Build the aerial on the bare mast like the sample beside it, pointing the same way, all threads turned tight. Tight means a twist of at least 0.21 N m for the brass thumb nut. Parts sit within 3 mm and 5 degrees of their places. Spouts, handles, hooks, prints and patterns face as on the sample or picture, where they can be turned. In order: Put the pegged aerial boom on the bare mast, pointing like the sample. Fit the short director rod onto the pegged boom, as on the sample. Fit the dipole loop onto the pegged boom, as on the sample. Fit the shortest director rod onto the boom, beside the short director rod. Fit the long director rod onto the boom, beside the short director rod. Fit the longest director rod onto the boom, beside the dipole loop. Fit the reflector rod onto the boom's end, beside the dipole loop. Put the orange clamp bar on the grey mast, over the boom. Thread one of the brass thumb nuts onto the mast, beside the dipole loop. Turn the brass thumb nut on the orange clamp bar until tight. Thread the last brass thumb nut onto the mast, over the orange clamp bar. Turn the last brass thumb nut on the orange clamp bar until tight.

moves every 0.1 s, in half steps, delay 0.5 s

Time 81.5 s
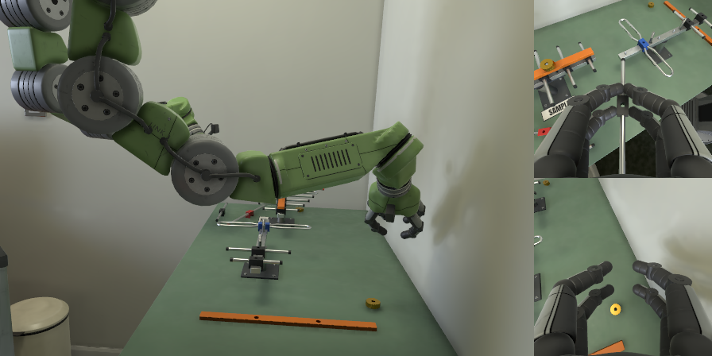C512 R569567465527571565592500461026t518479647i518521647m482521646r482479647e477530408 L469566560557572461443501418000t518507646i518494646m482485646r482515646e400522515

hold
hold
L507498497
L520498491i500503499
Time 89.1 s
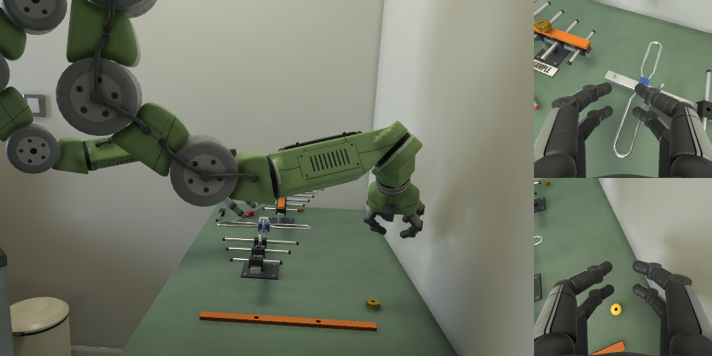C512 R569567465528570565592500461026t518479647i518521647m482521646r482479647e477530408 L487578528567570525535500406029t518523646i518477646m482478646r482522646e378535472

L479514574502462500500
L480514572500462500500
L480514572500464500500
L480512572500464502500
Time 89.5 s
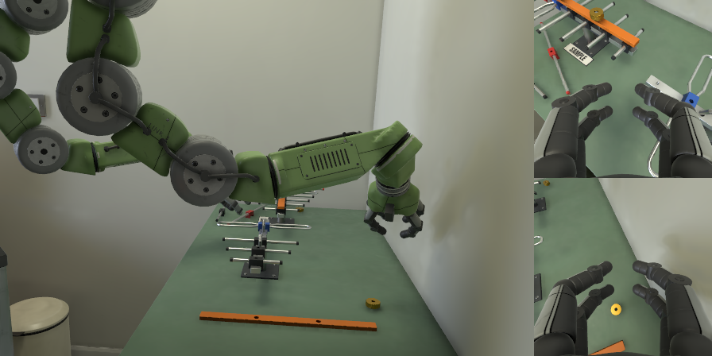C512 R569567465528571565592500461026t518479647i518521647m482521646r482479647e477530408 L482581544557571541559499419029t518523646i518477646m482478646r482522646e382536474

L480512572500462502500
L479512574500462500500
L481512574500464500500
L481512574500464500500
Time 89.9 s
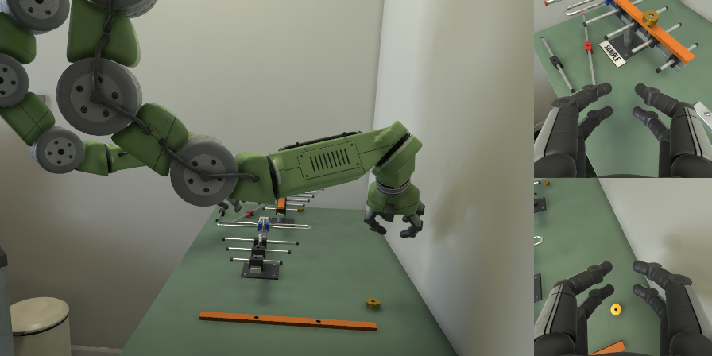C512 R569567465528571565592500461026t518479647i518521647m482521646r482479647e477530408 L478584561544571555579499438029t518523646i518477646m482478646r482522646e388536479

L478512580500464500500
L475512587500466500500
L475510589500472500500
L476506583500480500500
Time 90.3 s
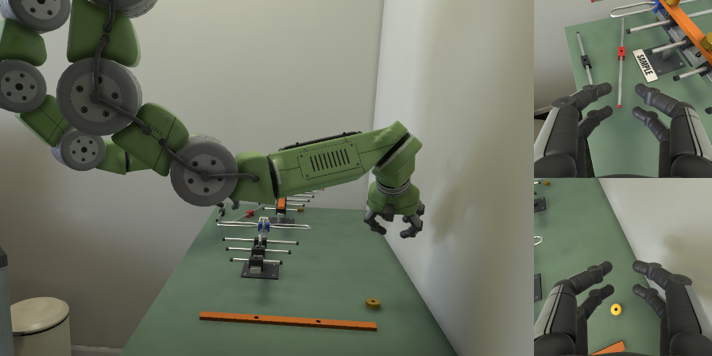C512 R569567465528571565592500461026t518479647i518521647m482521646r482479647e477530408 L473587577527571565592499462029t518523646i518477646m482478646r482522646e396536486

L481502566500490500500
L485500542500496500500
L490500521
L495498505
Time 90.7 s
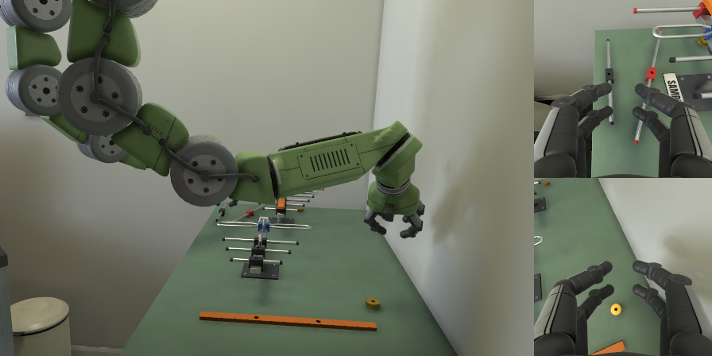C512 R569567465528571565592500461026t518479647i518521647m482521646r482479647e477530408 L468590595510572569599499486029t518523646i518477646m482478646r482522646e406533497

hold
hold
hold
hold
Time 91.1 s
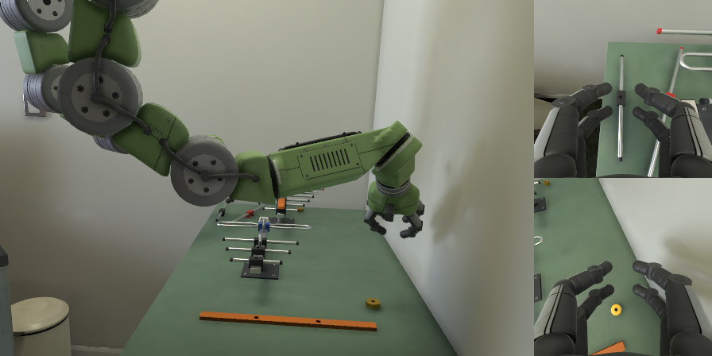C512 R569567465528571565592500461026t518479647i518521647m482521646r482479647e476530408 L464591608505572569600499494029t518523646i518477646m482478646r482522646e411529507

L499504504
L498510510
L499522516500498502500
L499534518
L499534516
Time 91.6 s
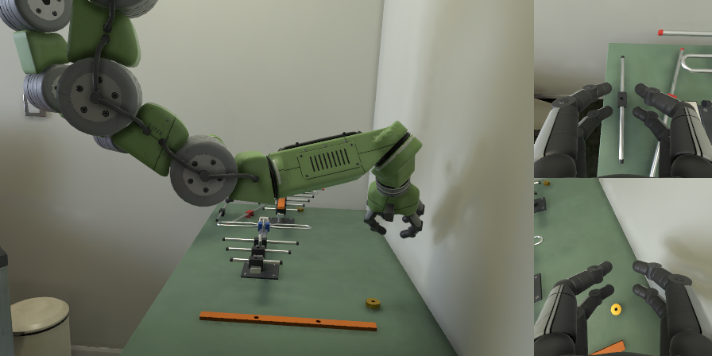C512 R569567465528571565592500461026t518479647i518521647m482521646r482479647e476530408 L464591608505572570600500494029t518523646i518477646m482478646r482522646e411529508

L498532510t500498500i500502500m500502500r500498500
L497524504t500496500i500505500m500505500r500496500
L498514500t500496500r500496500
L498506498t500496500i500505500m500505500r500496500
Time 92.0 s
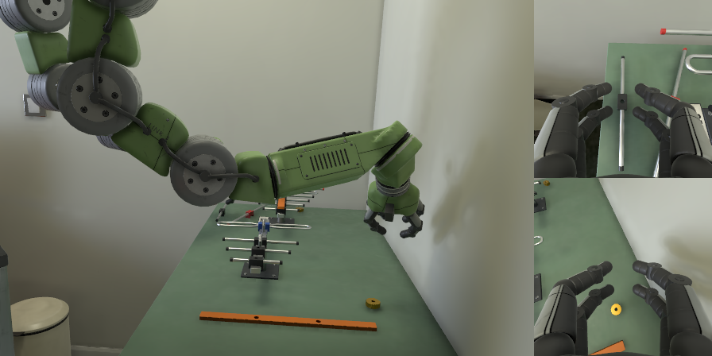C512 R569567465528570565592500461026t518479647i518521647m482521646r482479647e476530408 L464595611504572569600501494029t518523646i518477646m482478646r482522646e414527512

Lt500496500i500505500m500505500r500496500
Lt500496500i500505500m500505500r500496500
Lt500496500i500505500m500505500r500495500
Lt500496500i500505500m500499500r500501500
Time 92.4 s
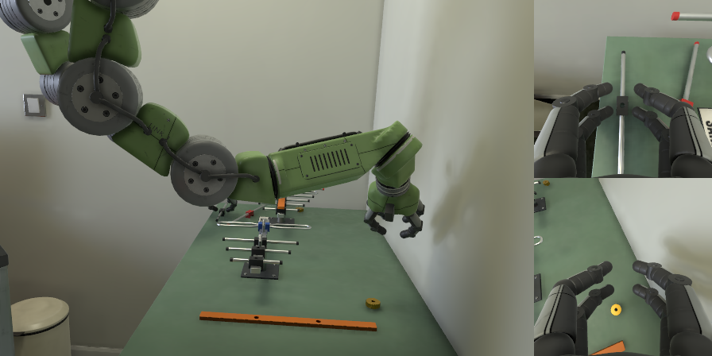C512 R569567465528571565592500461026t518479647i518521647m482521646r482479647e476530408 L464602614503572569600501494024t518520646i518480646m482481646r482520646e416526515

Lt500496500i500505500m500499499
Lt500496500i500505500r500500499
Lt500496500i500505500
Lt500496500i500505500
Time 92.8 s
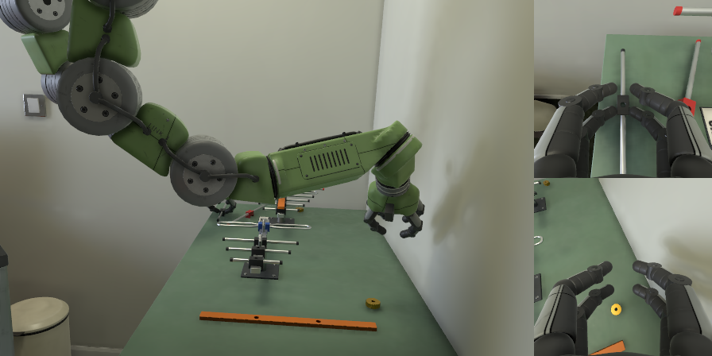C512 R569567465528570565592500461026t518479647i518521647m482521646r482479647e476530408 L465602613504572569600500494014t518515646i518485647m482485647r482517647e417526516

Lt500496500
Lt500499499i500503498m500502499r500498499
Lt500493496i500513493m500513495r500487495
Lt500498499i500505498m500505499r500495499
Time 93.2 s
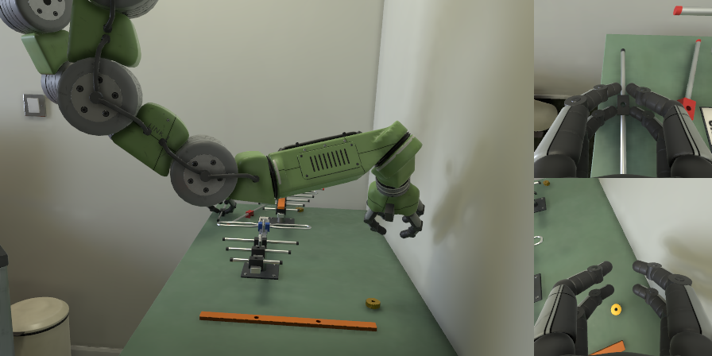C512 R569567465528571565592500461026t518479647i518521647m482521646r482479647e476530408 L465602613504572569600500494004t518510646i518491647m482484646r482517647e417526516

L498496498t500498499i500504498
hold
Li500504498
hold
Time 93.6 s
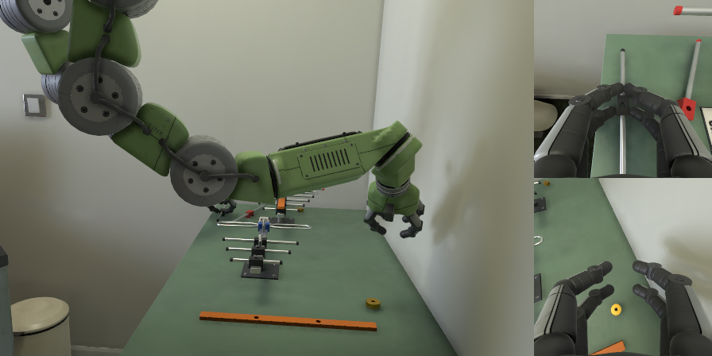C512 R569567465528571565592500461026t518479647i518521647m482521646r482479647e476530408 L465602613504572569600500494000t518508646i518494646m482484646r482516646e417526516

hold
L498488500
L498474498
L505454493500502500500
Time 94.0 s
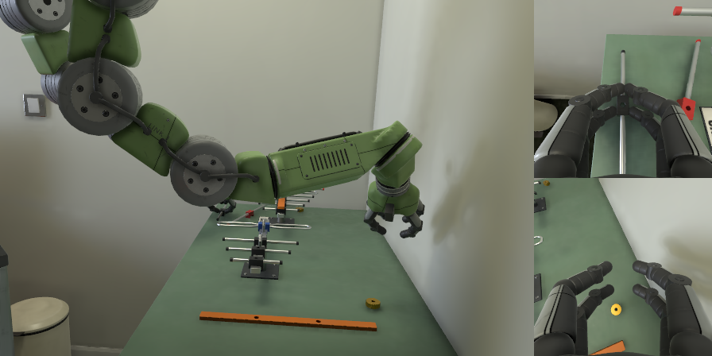C512 R569567465528571565592500461026t518479647i518521647m482521646r482479647e476530408 L465602613504572569600500494000t518508646i518495646m482485646r482516646e416526515

L513440484500506500500
L526428466500514500500
L537424447500522500500t500498499
L541430440500530500500
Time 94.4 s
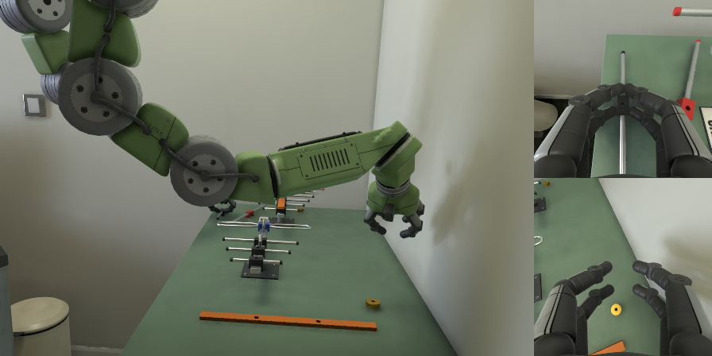C512 R569567465528571565592500461026t518479647i518521647m482521646r482479647e476530408 L465601613504572569600501494000t518508646i518495646m482485646r482516646e416526515

L537442435500536500500
L529452434500538500500
L526456431500538500500
L522458431500538500500
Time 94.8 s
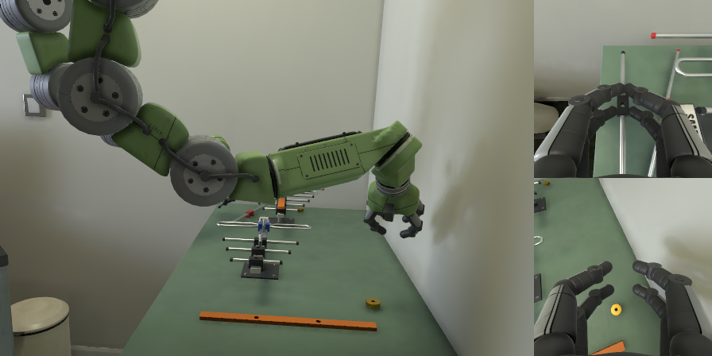C512 R569567465528571565592500461026t518479647i518521647m482521646r482479647e476530408 L468589610507572569599500489000t518508646i518495646m482485646r482516646e413527510

L520460428498540500500
L519462424498540500500
L517466424500540498500
Re502498500 L513470421500538500500e472510471
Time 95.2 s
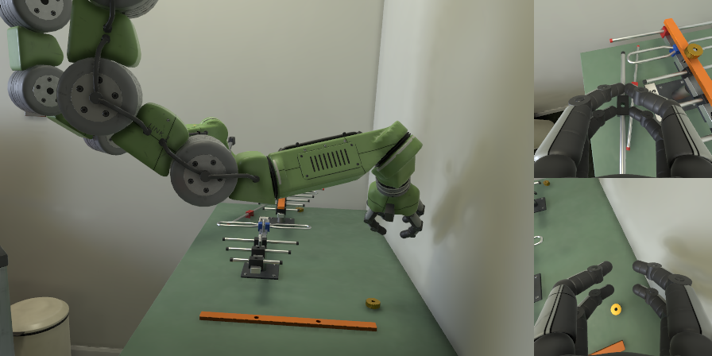C512 R569567465527571565592500461026t518479647i518521647m482521646r482479647e476530408 L477576596524572565594501465000t518508646i518495646m482485646r482516646e407529500

L509472420498538500500
L507476420498540500500
L505482420498540500500i500503498
L504486416498538500500
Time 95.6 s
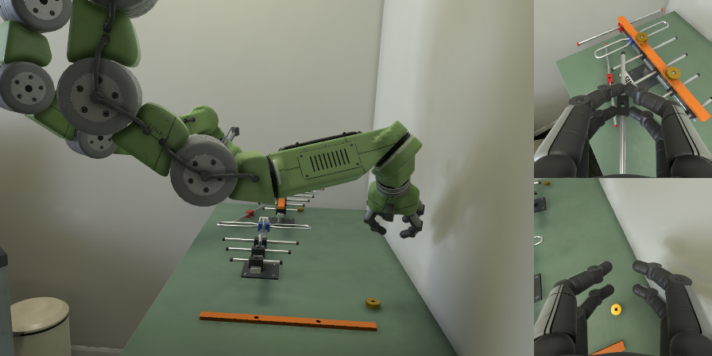C512 R569567465527571565592500461026t518479647i518521647m482521646r482479647e477530408 L482567580541572555580501440000t518508646i518495646m482485646r482516646e400530492

L500492415500538500500
L498498416500540500500
L496504416498540500500
L494512416498538500500
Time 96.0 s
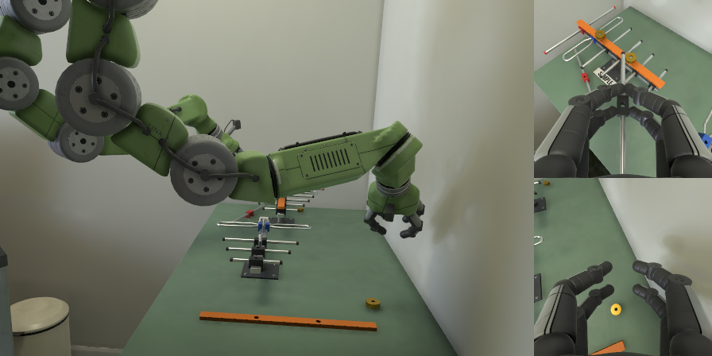C512 R569567465527571565592500461026t518479647i518521647m482521646r482479647e477530408 L485561562555572542559501420000t518508646i518495646m482485646r482516646e394531486

L490520415498538500500
L486530413498538500500
L483542408498534500500i500504499
L482550414498526500500
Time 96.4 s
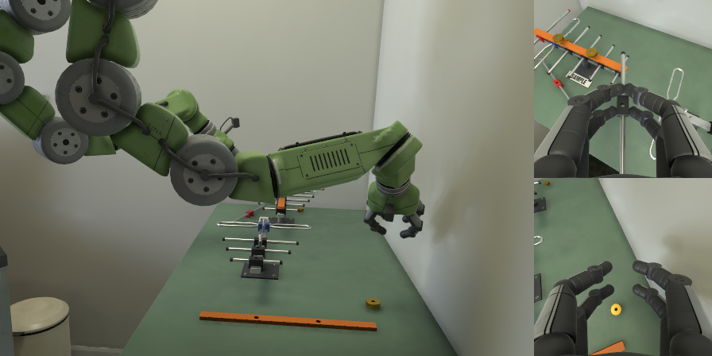C512 R569567465527571565592500461026t518479647i518521647m482521646r482479647e477530408 L486559544565572524534501406000t518508646i518495646m482485646r482516646e388531480

L482548428500516500500
L486538449500508500500
L491524470498504500500
L494512487498502500500
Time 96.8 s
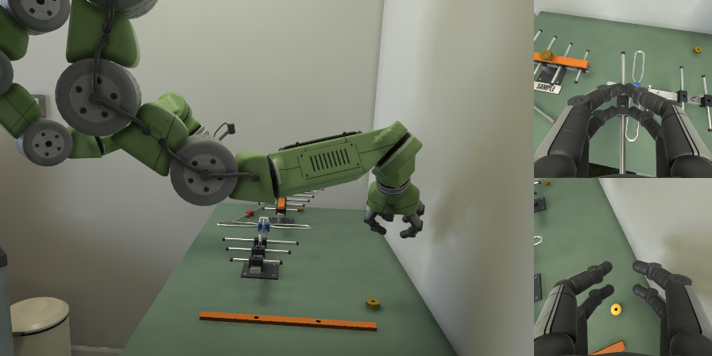C512 R569567465527571565592500461026t518479647i518521647m482521646r482479647e477530408 L485563525569572505507501400000t518508646i518495646m482485646r482516646e382532474

hold
L498500500
hold
hold
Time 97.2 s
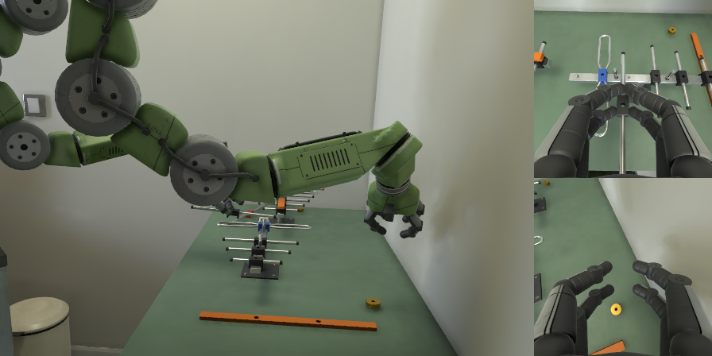C512 R569567465528570565592500461026t518479647i518521647m482521646r482479647e477530408 L482572509569572496494501400000t518508646i518495646m482485646r482516646e374533469

L504498499
L512498498
L527500496500500498500
L541502495501500496500
L552502495499500494500
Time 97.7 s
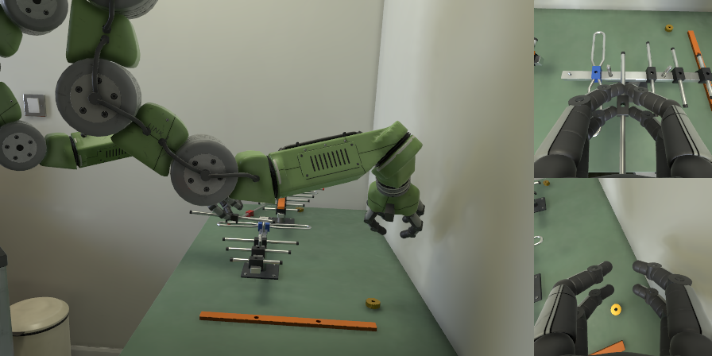C512 R569567465527571565592500461026t518479647i518521647m482521646r482479647e477530408 L481574507569572495493500400000t518508646i518495646m482485646r482516646e373533469

L556504495499500494500
L549508496501500494500
L539512494501500494500
L523514496
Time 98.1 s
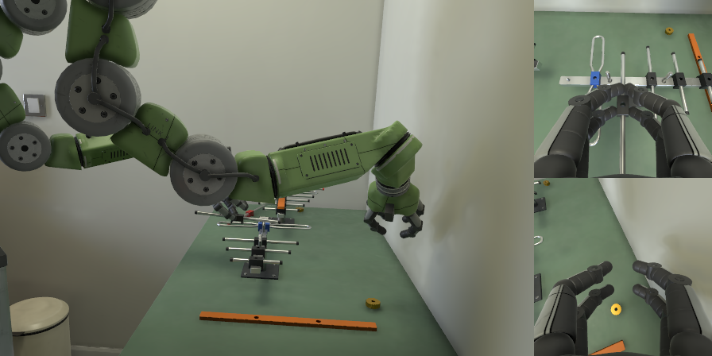C512 R569567465528571565592500461026t518479647i518521647m482521646r482479647e477530408 L486574507570572495493500400000t518508646i518495646m482485646r482516646e375534471

L509516497
L500516500
L498516500
L498514500
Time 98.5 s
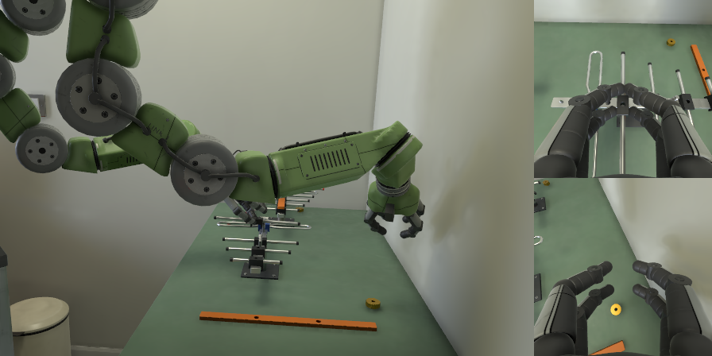C512 R569567465528571565592500461026t518479647i518521647m482521646r482479647e477530408 L498576506572569495493500400000t518508646i518495646m482485646r482516646e382535475

L498514500
L498512500
L498510500
hold
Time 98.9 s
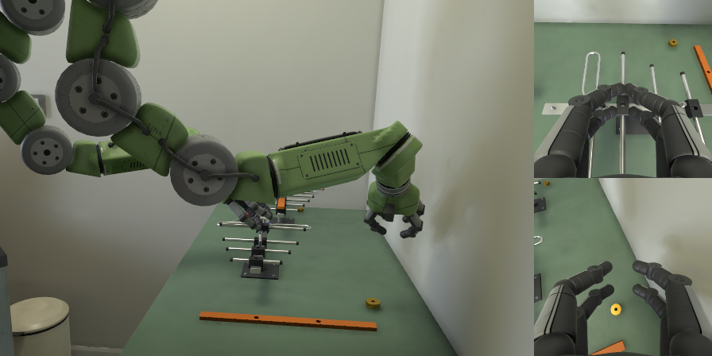C512 R569567465528570565592500461026t518479647i518521647m482521646r482479647e477530408 L500580506573568495493501400000t518508646i518495646m482485646r482516646e384536476

hold
hold
hold
L498492500
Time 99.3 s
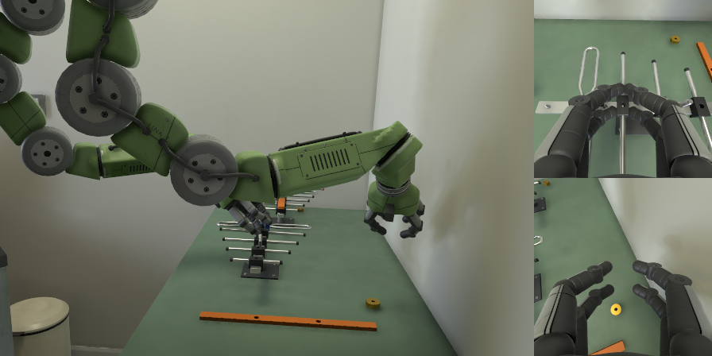C512 R569567465527571565592500461026t518479647i518521647m482521646r482479647e477530408 L500583506573568495493501400000t518508646i518495646m482485646r482516646e384537476

L498484500
L498478500
L496474501
L494470501
L486468500
L461476502498500498500
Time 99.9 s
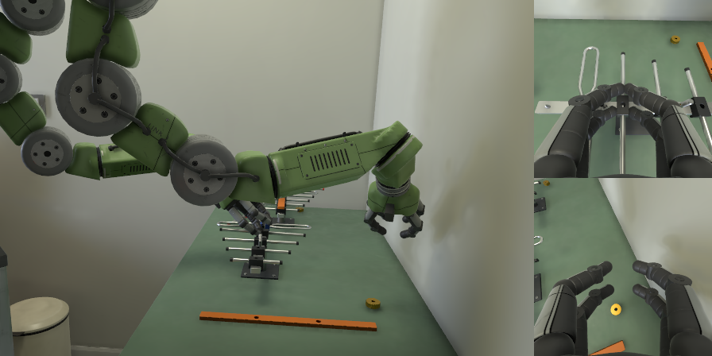C512 R569567465527571565592500461026t518479647i518521647m482521646r482479647e477530408 L500582506573568495493501400000t518508646i518495646m482485646r482516646e384537476

L434488505
L426496506501500496500
L430504504
L447506503500500498500
